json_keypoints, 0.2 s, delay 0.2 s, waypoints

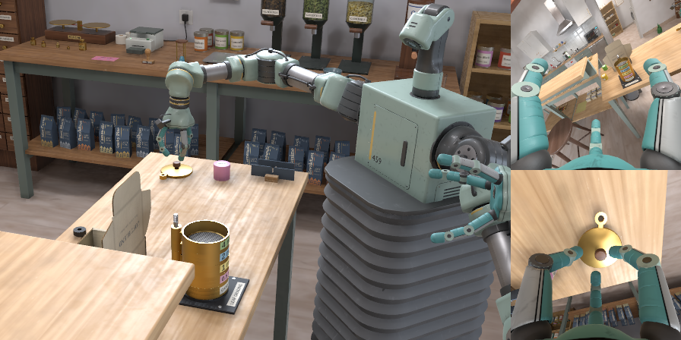R 412 -613 74, 5 -1 -100, 3 -100 1, 46, tips 0 -31 147, 27 16 147, -27 15 147. L 269 337 345, 80 -60 -7, -60 -80 -4, 142, tips 0 82 147, 71 -41 147, -71 -41 147. Base. Camera 1004 1058 801, -42 -81 -40, -90 44 4
{"right": {"points": [405.3, -612.2, 193.4, 410.5, -580.6, 73.2, 412.5, -646.0, 73.9], "thumb": [0.0, -30.7, 146.8], "index": [26.8, 15.5, 147.1], "middle": [-26.6, 15.2, 146.7]}, "left": {"points": [173.0, 408.9, 353.6, 219.9, 272.4, 341.4, 317.6, 401.6, 348.6], "thumb": [0.0, 82.0, 146.6], "index": [71.1, -41.0, 146.5], "middle": [-71.1, -41.0, 146.5]}, "base": [0.0, 0.0, 0.000]}

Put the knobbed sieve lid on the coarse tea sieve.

{"right": {"points": [407.6, -629.0, 175.8, 406.6, -596.2, 55.8, 408.7, -662.2, 55.9], "thumb": [0.0, -31.1, 147.2], "index": [27.1, 15.9, 147.1], "middle": [-26.3, 15.7, 146.8]}, "left": {"points": [172.8, 409.6, 353.3, 219.7, 273.1, 341.2, 317.3, 402.3, 348.5]}, "base": [0.0, 0.2, 0.001]}
